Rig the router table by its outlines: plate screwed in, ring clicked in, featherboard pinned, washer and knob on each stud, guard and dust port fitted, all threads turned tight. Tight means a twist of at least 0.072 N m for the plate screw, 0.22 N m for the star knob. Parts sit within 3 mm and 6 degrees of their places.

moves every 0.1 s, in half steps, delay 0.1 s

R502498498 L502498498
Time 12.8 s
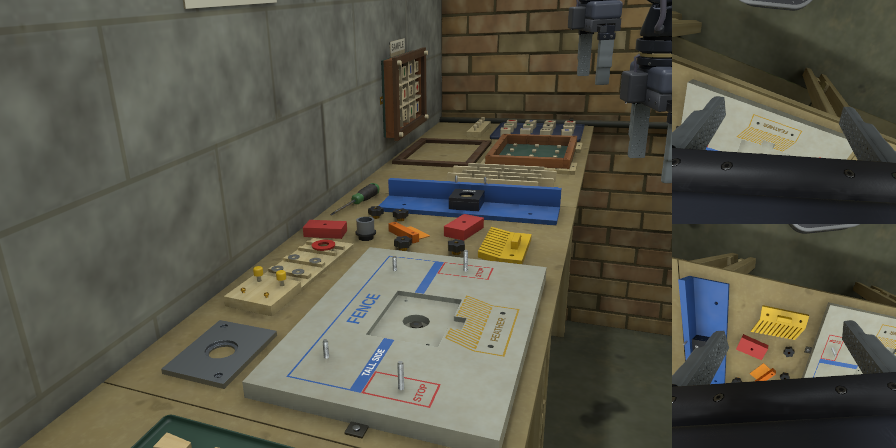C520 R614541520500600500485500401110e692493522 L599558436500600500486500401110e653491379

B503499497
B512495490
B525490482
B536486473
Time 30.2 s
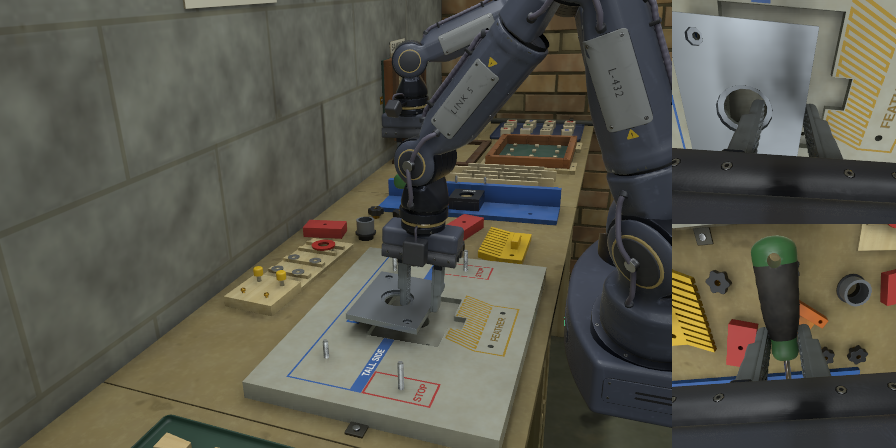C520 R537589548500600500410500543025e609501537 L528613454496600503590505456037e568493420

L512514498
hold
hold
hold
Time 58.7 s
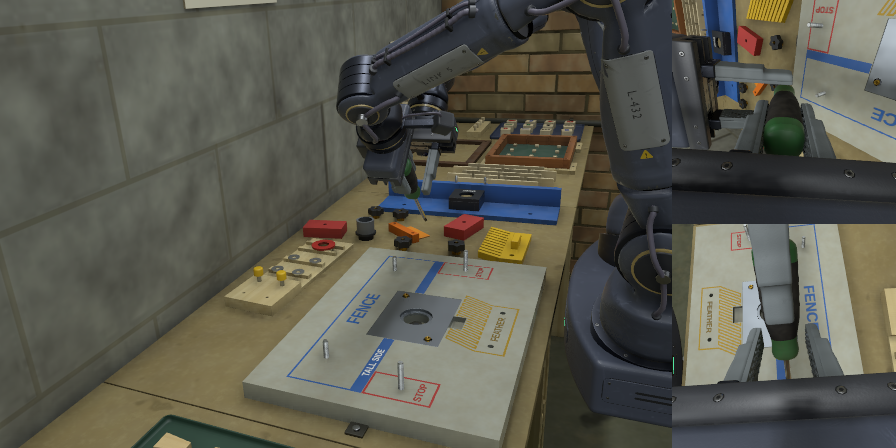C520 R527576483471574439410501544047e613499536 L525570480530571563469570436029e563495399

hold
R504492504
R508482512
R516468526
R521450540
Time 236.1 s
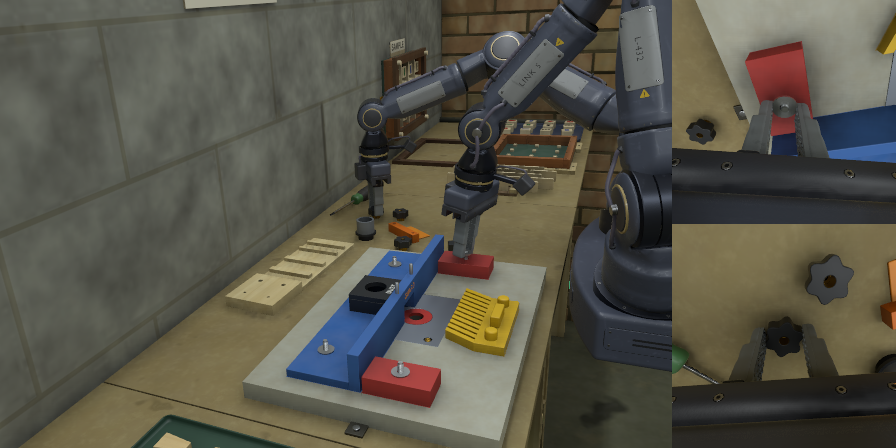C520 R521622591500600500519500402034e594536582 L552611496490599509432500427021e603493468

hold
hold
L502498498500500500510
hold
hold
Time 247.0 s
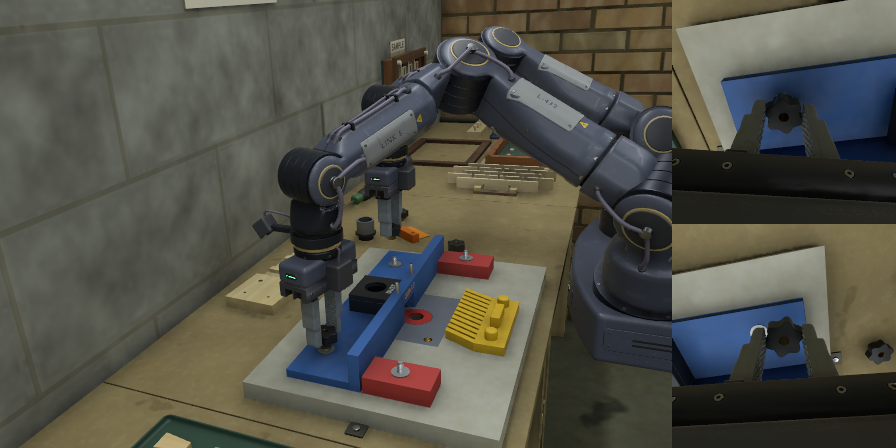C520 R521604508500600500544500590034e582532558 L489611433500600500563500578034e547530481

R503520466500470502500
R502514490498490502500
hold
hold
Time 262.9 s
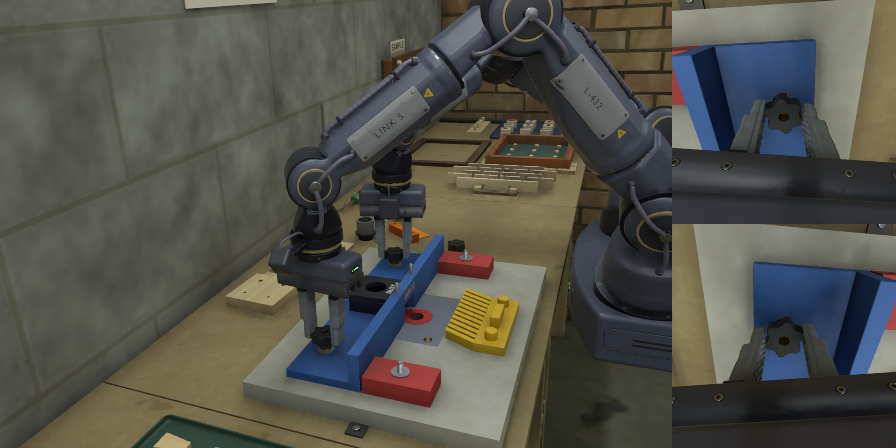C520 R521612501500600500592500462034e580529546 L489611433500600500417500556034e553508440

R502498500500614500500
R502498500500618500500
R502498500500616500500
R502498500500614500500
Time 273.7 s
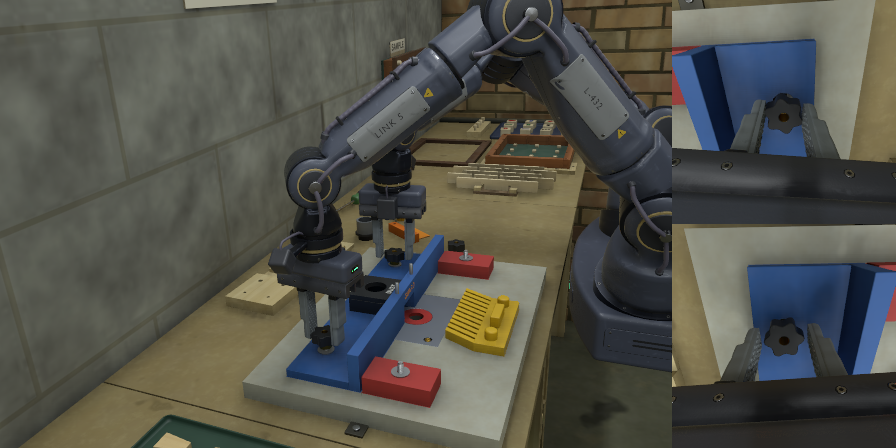C520 R521612501500600501597500474044e580531548 L489611433500600500417500556034e553508440

R502498502500388500500
R502498500500388500500
R504498502500386500500
R502500500500410502476
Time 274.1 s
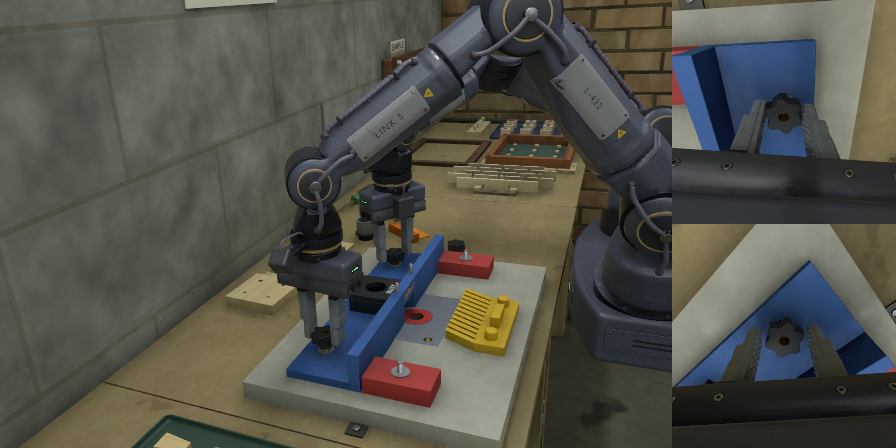C520 R521612501500600501584500555044e578534551 L489611433500600500417500556034e553508440

R502500502500458502500e496514510
hold
hold
hold
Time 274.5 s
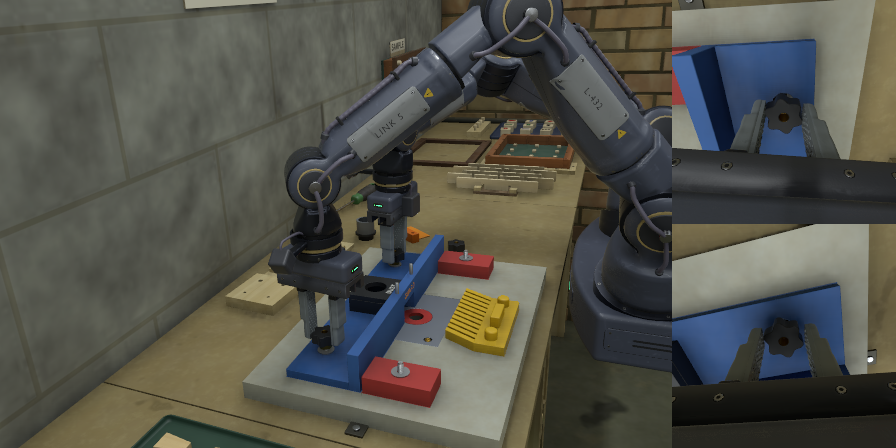C520 R521613501499600500555500584035e578537553 L489611433500600500417500556034e553508440

hold
R502498500500526500500
R502498500500574500500
R502498500500606500500
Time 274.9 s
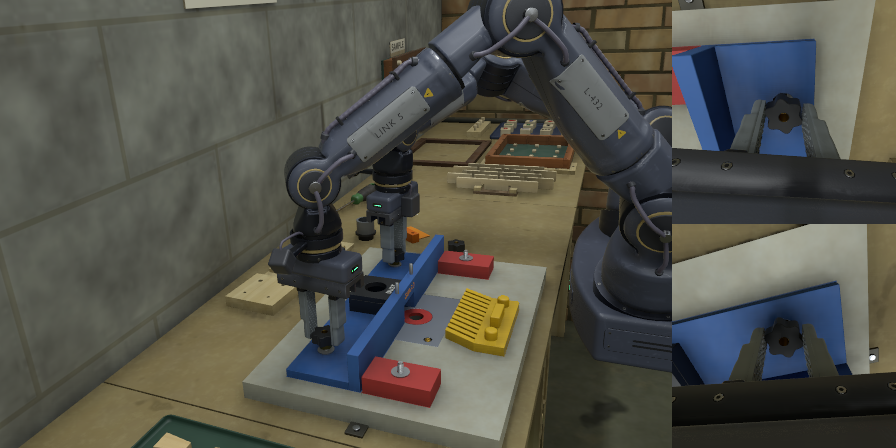C520 R521613501499600501561500579034e578536553 L489611433500600500417500556034e553508440

R502498500498614500500
R502498500498614500500
R502498500500614500500e504486486
R502498500500618500500
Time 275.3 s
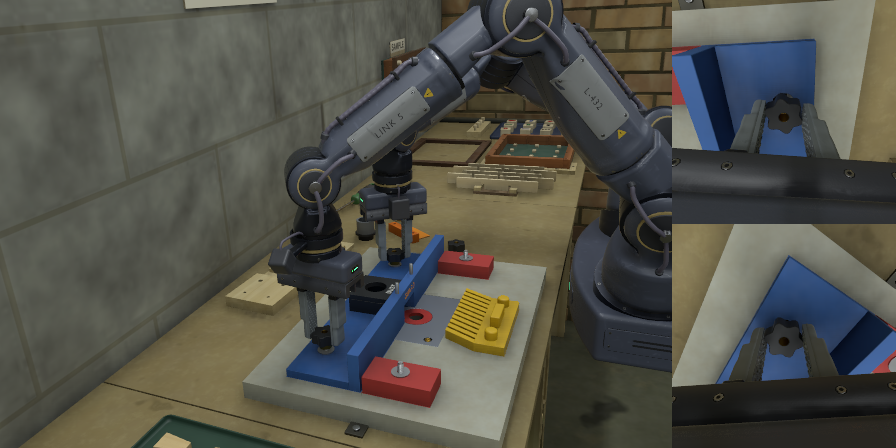C520 R521613501500600501600500509034e579532549 L489611433500600500417500556034e553508440

R502498500500616500500
R502498500500614500500
R502498500500614500500
R502498500500616500500
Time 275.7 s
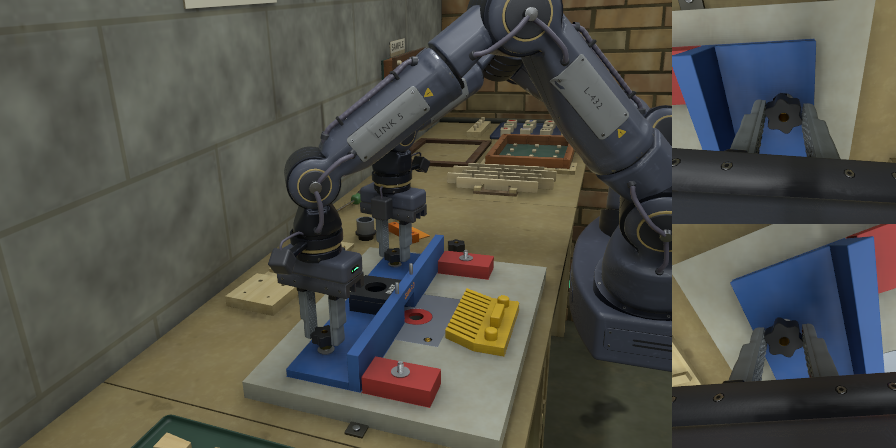C520 R521613501500600501570500428034e581528545 L489611433500600500417500556034e553508440

R502498500500614500500e506488482
R502498500500616500500
R502498500500616500500
R502498500500618500500
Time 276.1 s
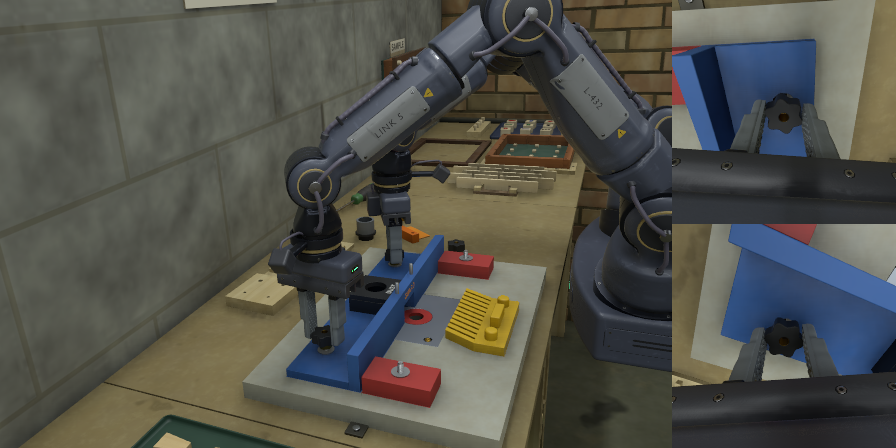C520 R521613501501600500491501400034e582524540 L489611433500600500417500556034e553508440

R502498500500618500500
R502498500500618500500
R502498500500614500500
R502498500500604500500e506492480
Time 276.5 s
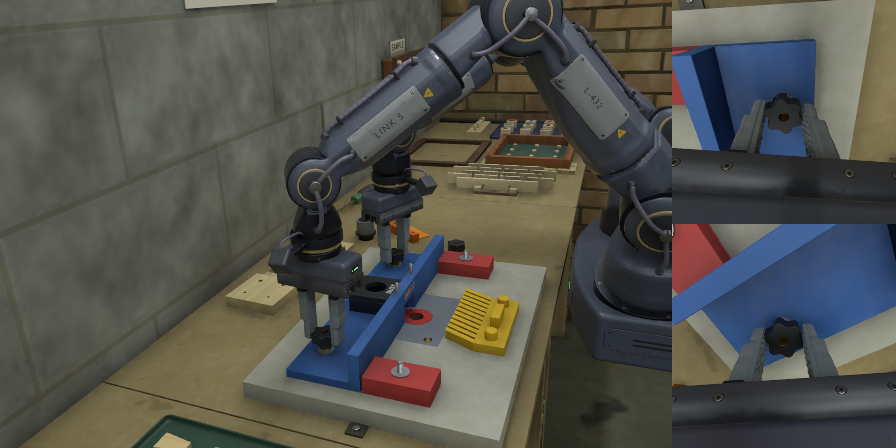C520 R521613501501600500417501444034e584521533 L489611433500600500417500556034e553508440

R502498500500584500500
R502498500500568500500
R502498500500564500500
R502498500500564500500
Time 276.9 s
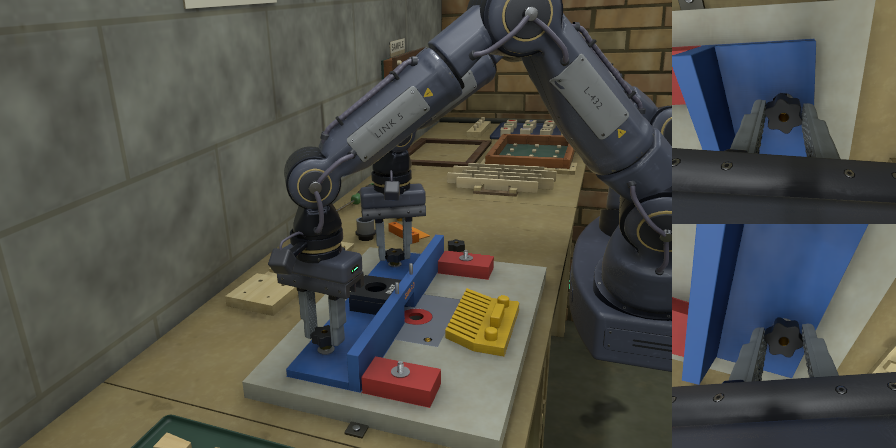C520 R521613501500600500400500508034e586519529 L489611433500600500417500556034e553508440

R502498500500564500500
R502498500500552500500
R502498500500526500500
hold
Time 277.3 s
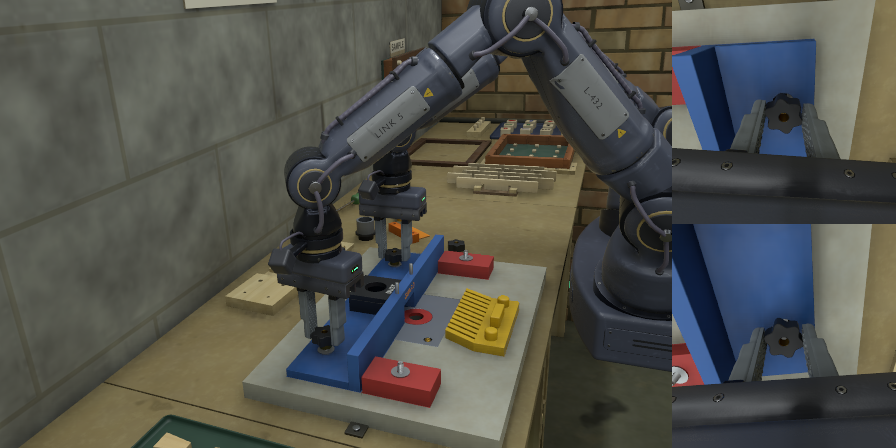C520 R521613501500600499413500549034e587518525 L489611433500600500417500556034e553508440

R504498502
hold
hold
R504498502500504500512 L502502500500500500510
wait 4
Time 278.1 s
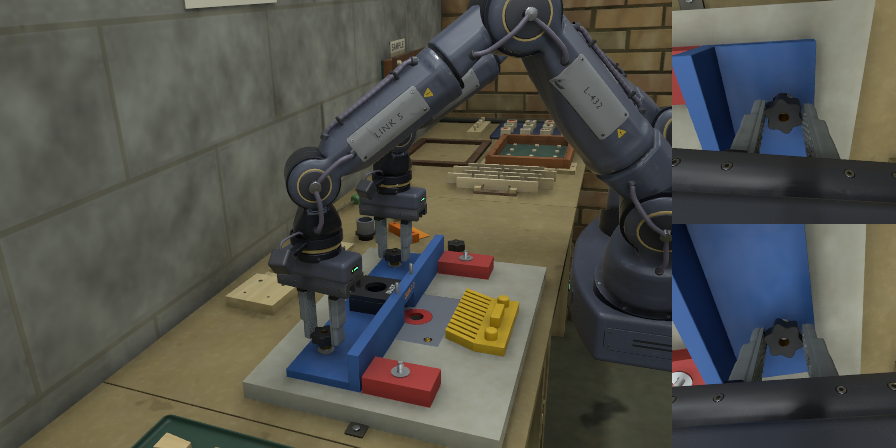C520 R521613501500600499414500551034e587518525 L489611433500600500417500556039e553508439

hold
hold
hold
R502490500 L504498502500474500500
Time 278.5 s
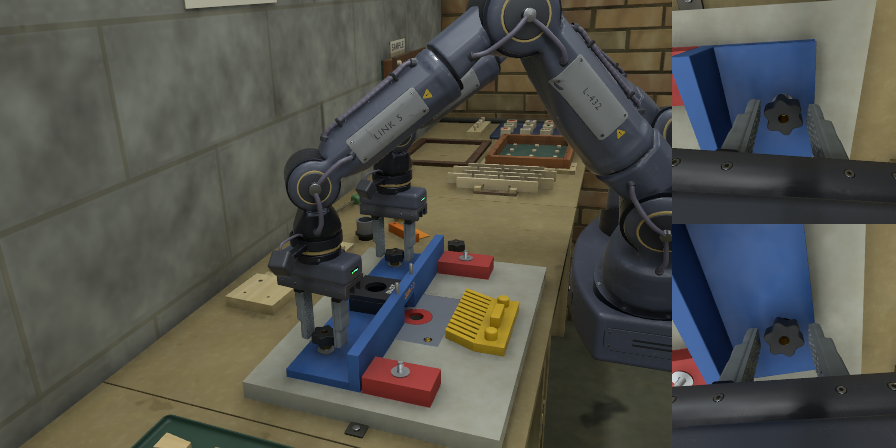C520 R521613501500600499415500552046e587518525 L489612433500600500417500556044e553508440

R502476500 L504498502500428500500
R504466512500492500504 L504496502500396500500
R507466532500474500500 L502496500500386500500e495508542
R511478562500450500500 L502496502500384500500
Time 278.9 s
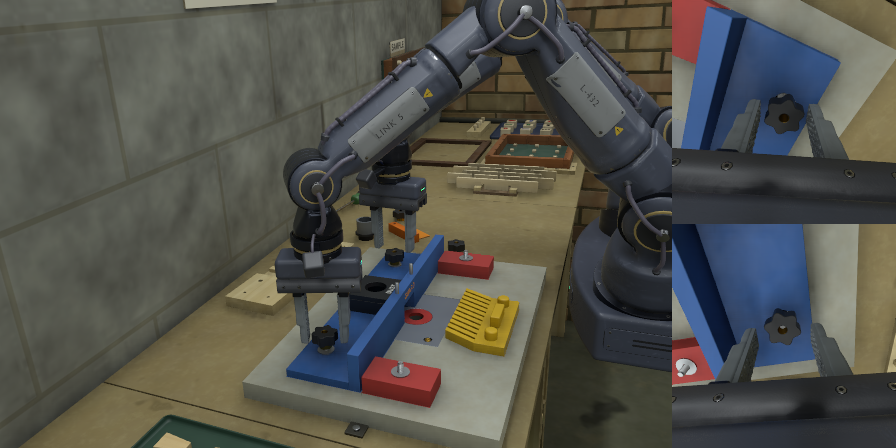C520 R522607502500600499412500548050e589516526 L489612433500600500400500502044e553508443

R514490594500426502500 L502496502498384500500
R518498612500410502500 L502498502498384500500
R520504618500402500500e516498596 L502498502500384500500e493514544
R520506618500400500500e516506596 L502498500500386500500
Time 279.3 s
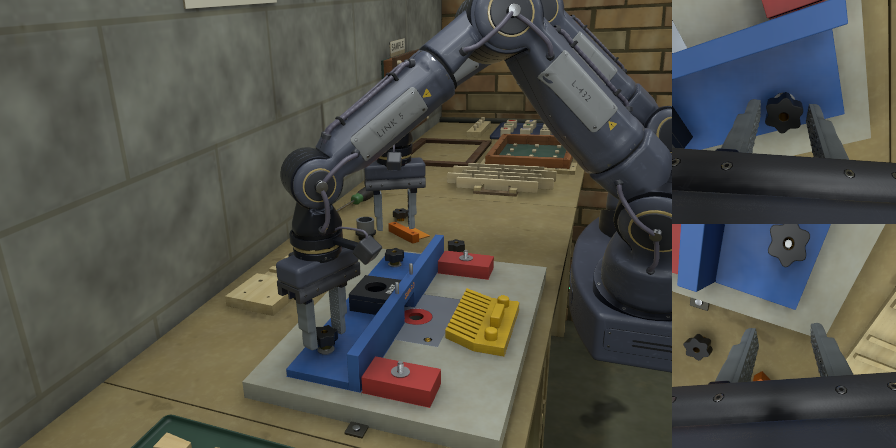C520 R525606523500600500400500492050e593512540 L489612433501600500435500424044e552510452

R520508618500402500500e520510588 L502498500500388500500
R520510620502402500500e522514584 L504498500500384500500
R520510620502400500500 L504498500500382500500
R520510618500402500500 L502498500498386500500
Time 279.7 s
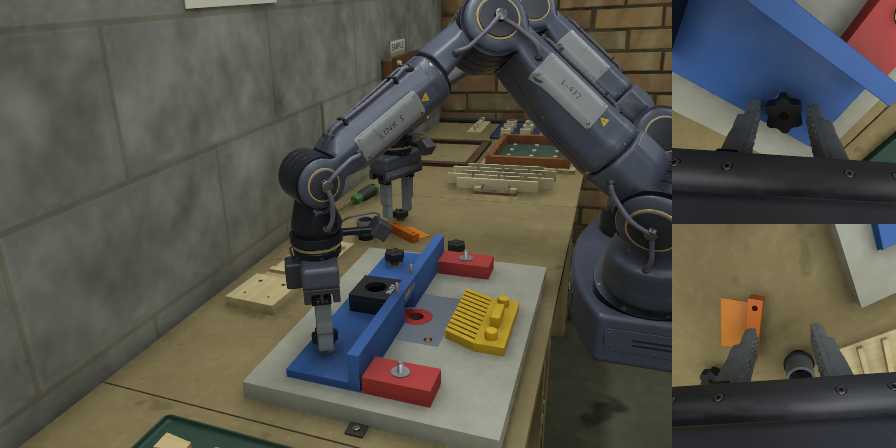C520 R529608549500600500432500426050e598514560 L489611433500600500516500401044e551514461

R520512618500402500500 L502500500500386500500e491528542
R518516610500406500500 L502500500500386502500
R518520604502412500500 L502498500500386500500
R515524578502434500500 L502498500500388500500e489532534
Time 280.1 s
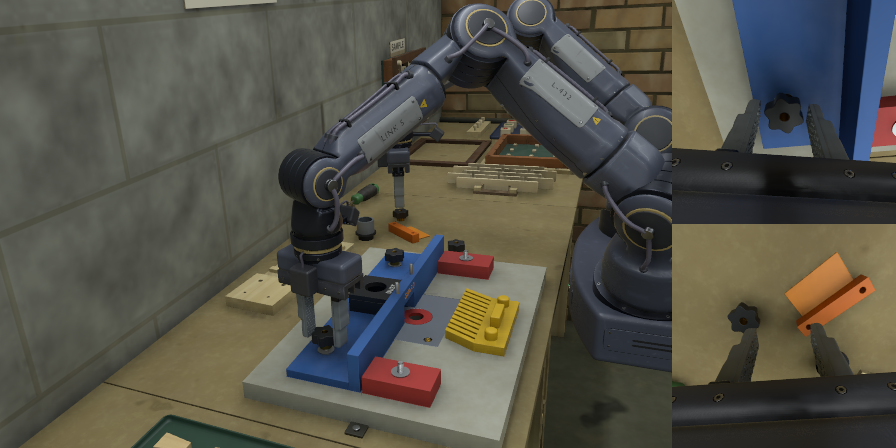C520 R533611574500600500497500400050e604519576 L489611433500600500586500448044e550519470

R509528544500462500500 L502500498500384500500
R504522516500484500500 L502500500500386500500
L502498498500384500500e491534530
L502498498500384500500
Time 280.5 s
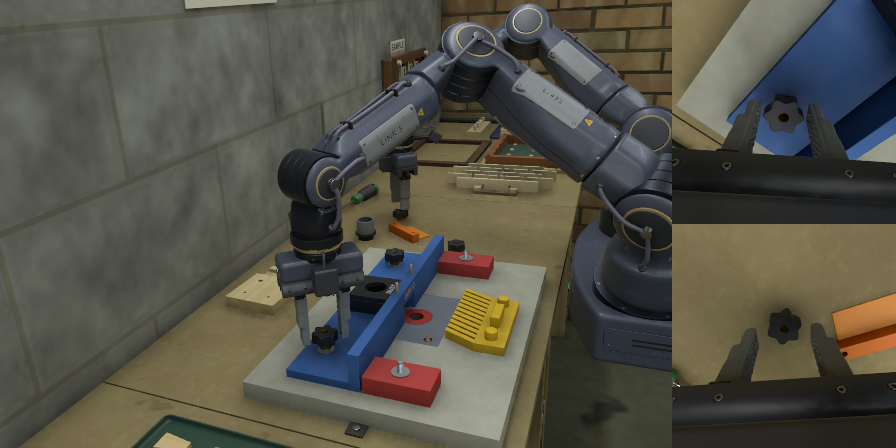C520 R535617583501600500523500403050e605523583 L489611433500600500595500532044e548525477

L502500500500384500500
L502500500500386500500e492536524
L502500498500386500500
L502498498500410500476
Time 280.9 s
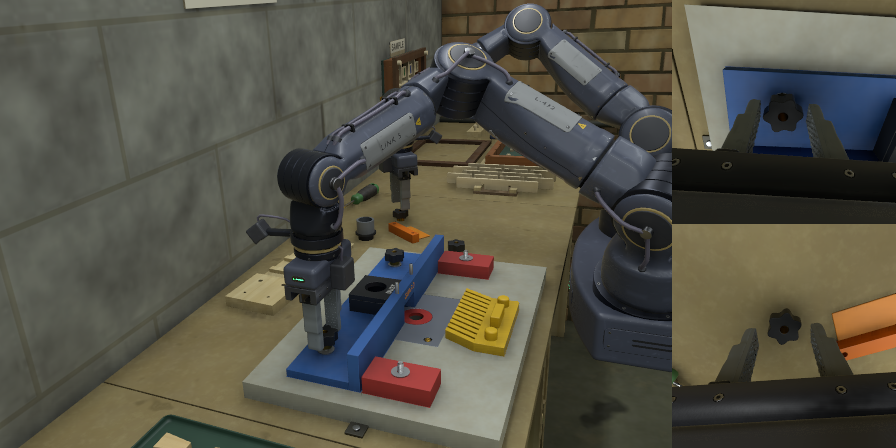C520 R535617583501600500523500403050e605523583 L489611433500600500536500593044e547532482

L502498498500458500500
hold
hold
hold
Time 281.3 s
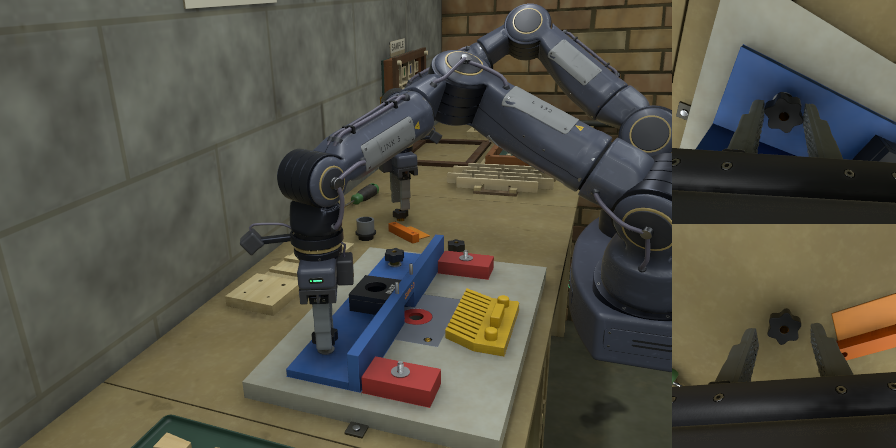C520 R535616583501600500523500403050e605523583 L489611433500600500507500600034e546535484

hold
L502498500500526500500e500500502
L502498500500570500500
L502500500500600500500
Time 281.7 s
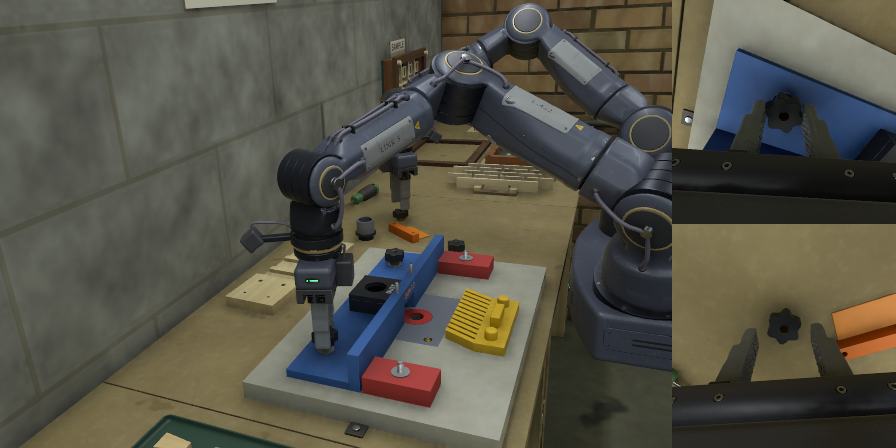C520 R535616583501600500523500403050e605523583 L489611433500600500521500598034e546535484

L502500500500612502500e506474482
L502500500500610500500
L502500500500612500500
L502500500500612500500e506472474
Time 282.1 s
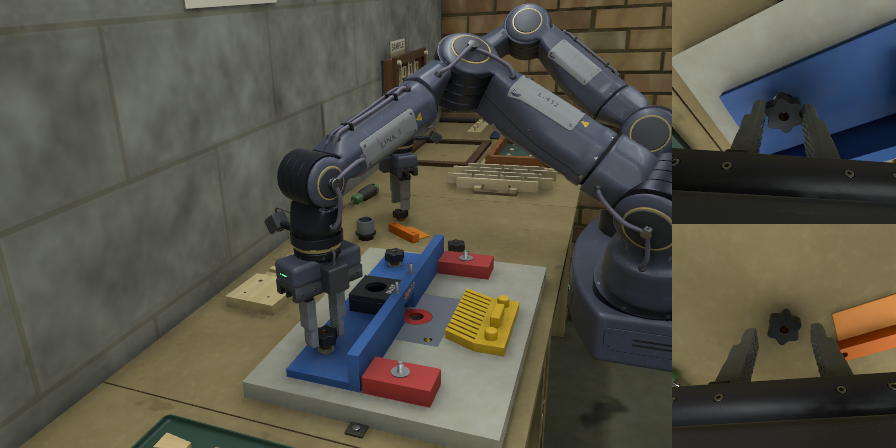C520 R535617583501600500523500403050e605523583 L489611433500600500587500550034e547529480

L502500500500612500500
L502500500502614500500e505474472
L502500500502612500500
L502500500500610500500
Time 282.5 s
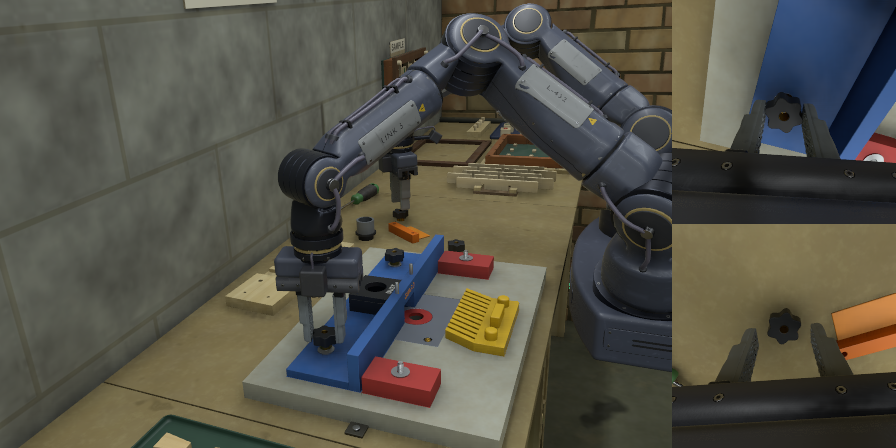C520 R535616583501600500523500403050e605523583 L489611433500600500595500468034e549522474

L502500500502612500500e507476466
L502500500502610500500
L504500500500612500500
L504500500500614500500
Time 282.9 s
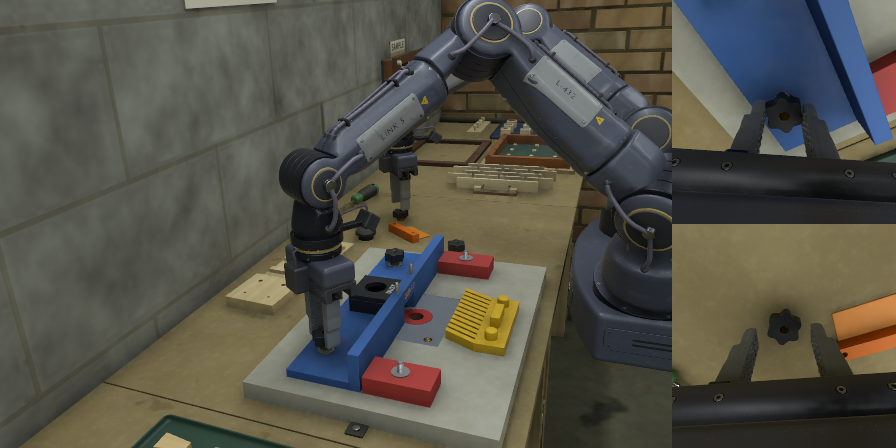C520 R535617583501600500523500403050e605523583 L489611433500600500540500408034e550517466

L504500500500612498500e503484464
L504500500500610498500
L504500500500612500500
L504500500500612498500e503490464
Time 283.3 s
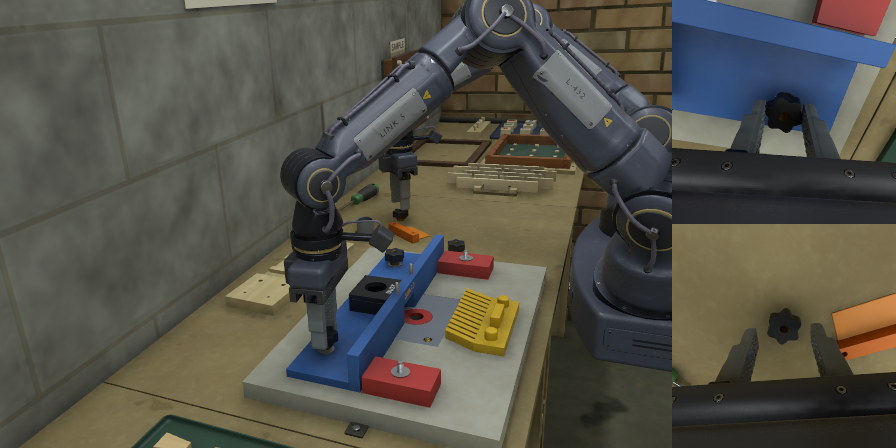C520 R535616583501600500523500403050e605523583 L489612433500600500457500410034e552512457

L504500500500612498500
L502500500500612500500
L502500500500610500500e501496468
L502500500500612500500
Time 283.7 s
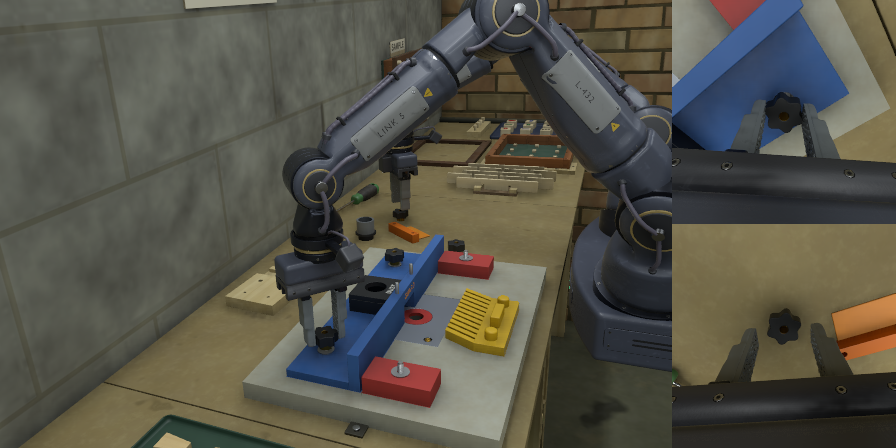C520 R535616583501600500523500403050e605523583 L489612433500600500404500472034e553509448

L502500500500610500500
L502500500500610500500
L502500500500610500500e501500472
L502500500500588500500
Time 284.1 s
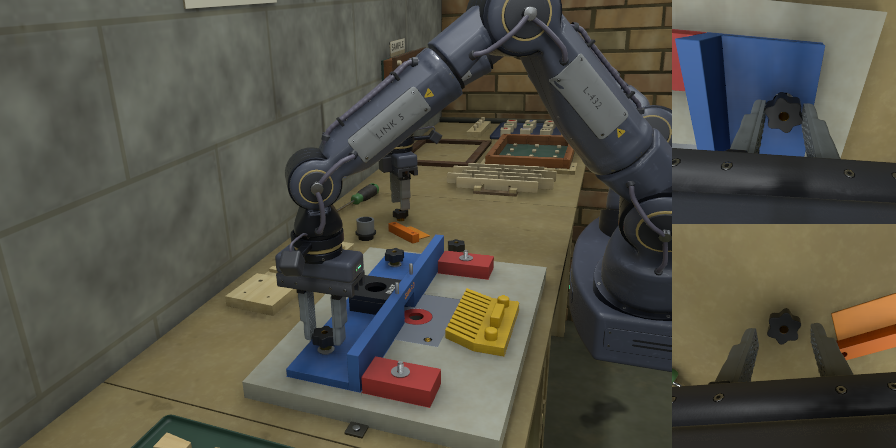C520 R535616583501600500523500403050e605523583 L489612433500600500415500553034e553508440

L502498500500542500500
hold
hold
L502498500500500500510
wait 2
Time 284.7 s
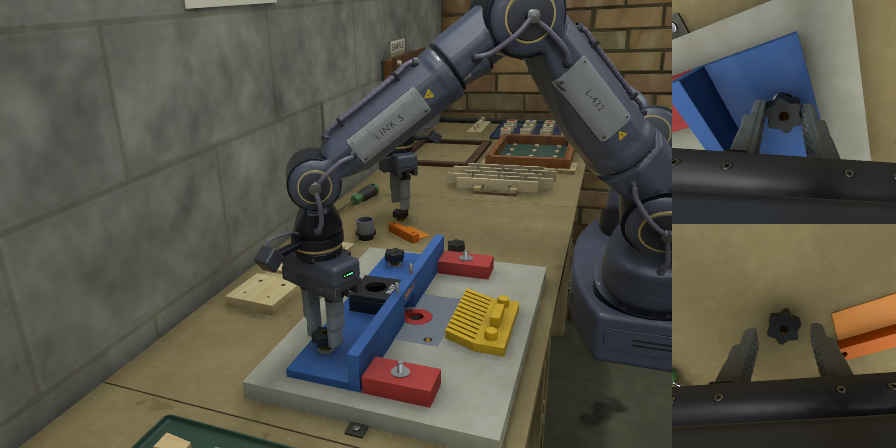C520 R535616583501600500523500403050e605523583 L489612433500600500434500576034e554508437

hold
hold
hold
R502500500 L502500498500492500500
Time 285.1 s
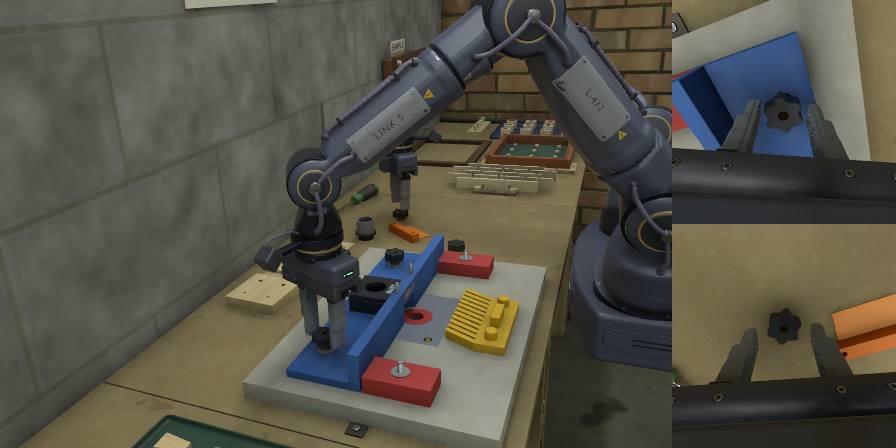C520 R535616583501600500523500403050e605523583 L489612433500600500434500575044e554508437

R500510500500502500500 L502500500500450500500
R500522500500504502500 L502498500500408500500
R502526500 L502498502500390500500e493504540
R504524500500500500460 L502498500500386500500
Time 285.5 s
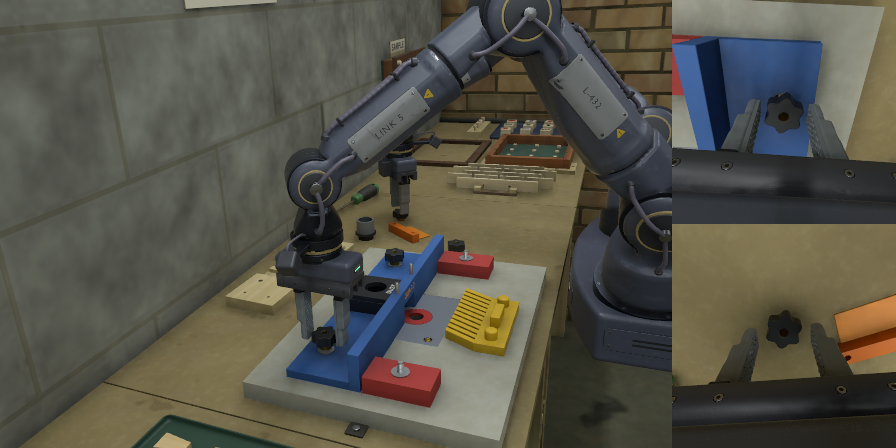C520 R534620583500600500522500402050e604524583 L489612433500600500408500538044e553508440

R502514500500500500460 L502498500500384500500
R500504500500500500460 L502500498500384500500
R502498500500500500460 L504498500500384500500e493514546
R502498500500500500466 L504498500500384500500
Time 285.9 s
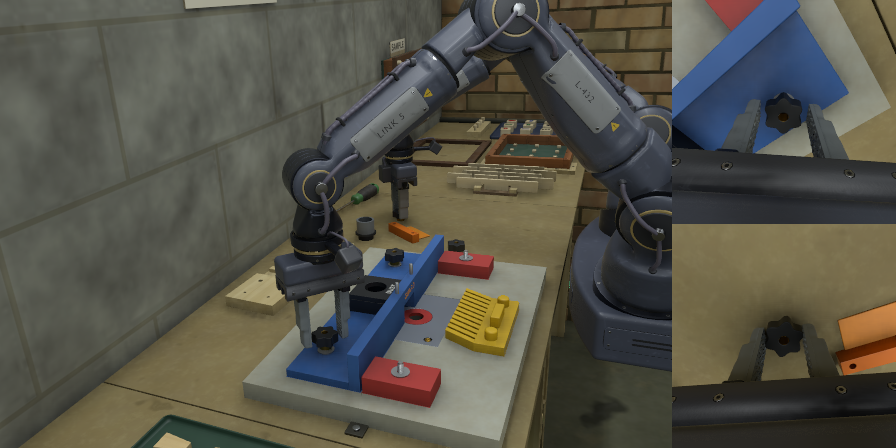C520 R534623583500600500522500402034e603526583 L489612433500600500412500453044e552509448

L502498500500386500500
L502500500500384500500
L502500500500384500500e489522546
L502498498500386500500
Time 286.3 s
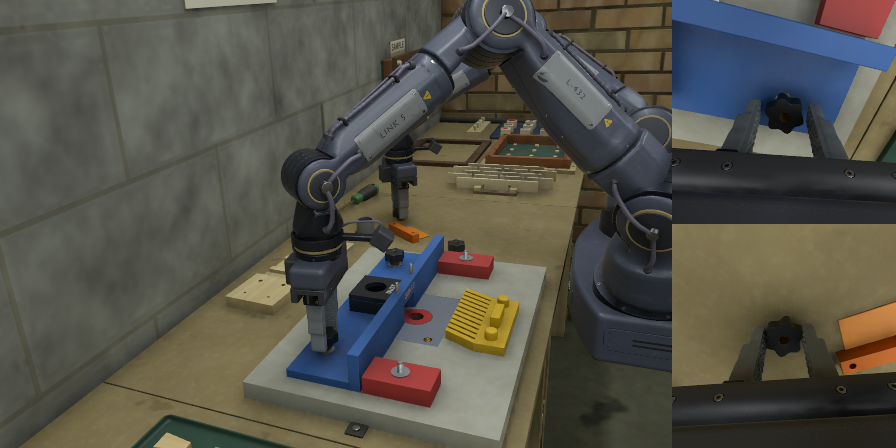C520 R534622583500600500522500402034e603526583 L489612433500600500480500402044e552512457

L502498500500386500500
L502498500500384500500e489528542
L502500500500386500500
L502500500500388500500
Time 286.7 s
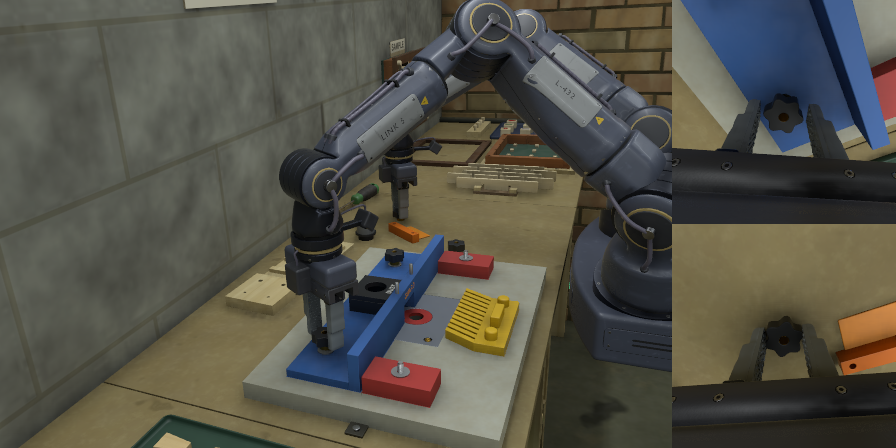C520 R534622583500600500522500402034e603526583 L489612433500600500561500421044e550517467

L502498498500384500500e489532536
L502498498500386500500
L502500500500386500500
L502500500500386502500e491534532
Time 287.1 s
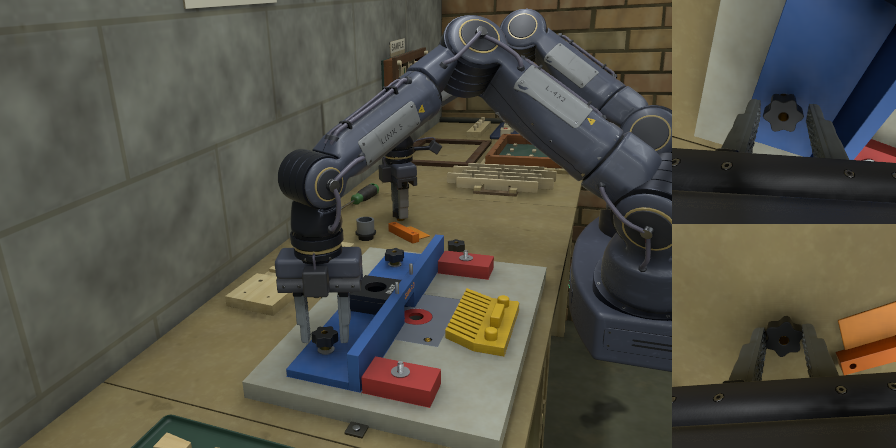C520 R534622583500600500522500402034e603526583 L489612433500600500600500496044e548523474

L502498500500384502500
L502498500500386500500
L502500498500386500500e490536522
L502500498500394500476
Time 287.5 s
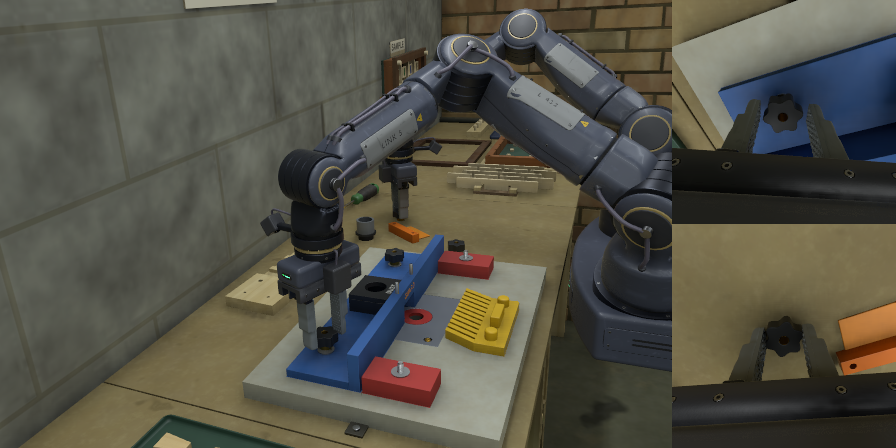C520 R534622583500600500522500402034e603526583 L489612433500600500567500574044e547529480

L502498500500432500500
hold
hold
L502500498500500500500
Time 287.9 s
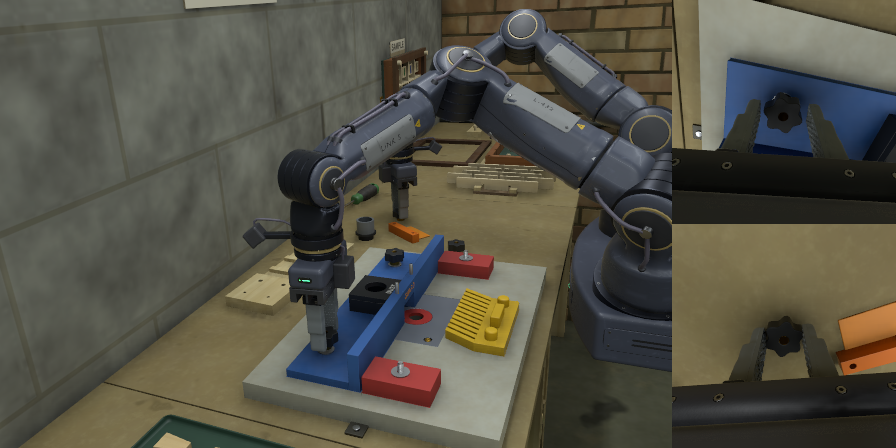C520 R534622583500600500522500402034e603526583 L489612433500600500532500595044e546533483

hold
hold
L502498500
hold
hold
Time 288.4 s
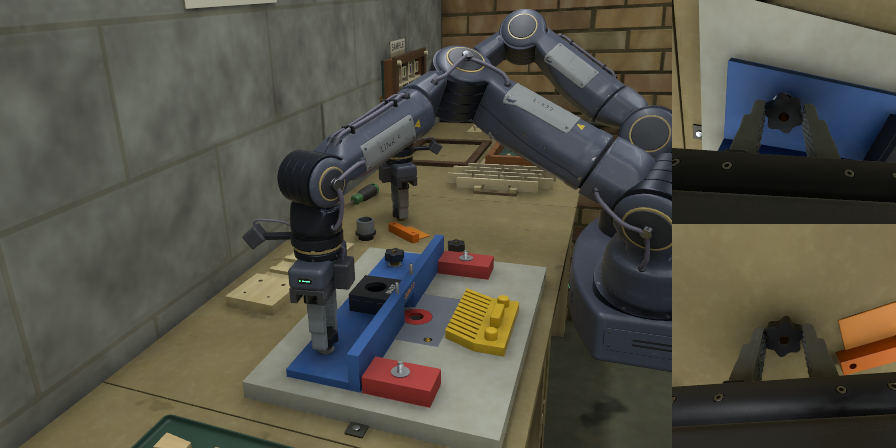C520 R534622583500600500522500402034e603526583 L489612433500600500532500595034e546533483

L502498500500508500500
L502498500500548500500e500494494
L502498500502592500500
L502498500502612500500e504474480
